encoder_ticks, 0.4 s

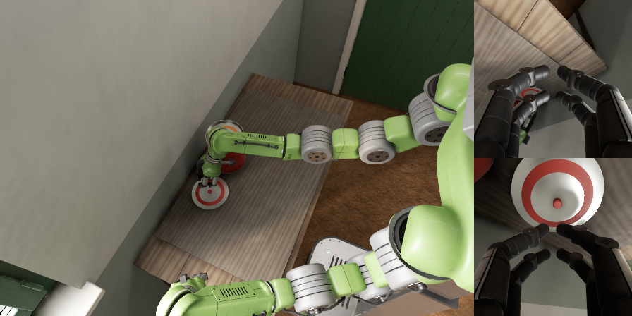R joints -19 43 26 27 34 -90 -85, 710 60 107, 28 24 -93, -65 76 0, 7, tips 19 -11 147, 18 12 146, -18 12 146, -18 -12 146. L joints 38 7 84 27 142 150 -48, 521 421 244, 25 -28 -93, 75 67 0, 8, tips 18 12 146, 18 -12 147, -18 -11 146, -18 11 146. Torso joints 766. Base. Camera 281 491 1167, 29 -46 -84, -90 -44 -6
1828,2533,2340,2359,2439,1027,1078,7,19,-11,147,18,12,146,-18,12,146,-18,-12,146,2479,2123,3001,2354,3662,3760,1504,8,18,12,146,18,-12,147,-18,-11,146,-18,11,146,766,0,0,2048

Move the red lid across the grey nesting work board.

1811,2557,2275,2340,2385,1115,1093,8,19,-11,147,18,12,146,-18,12,146,-18,-12,146,2479,2122,3002,2355,3661,3760,1504,8,18,12,147,18,-12,147,-18,-12,146,-18,12,146,766,0,0,2048
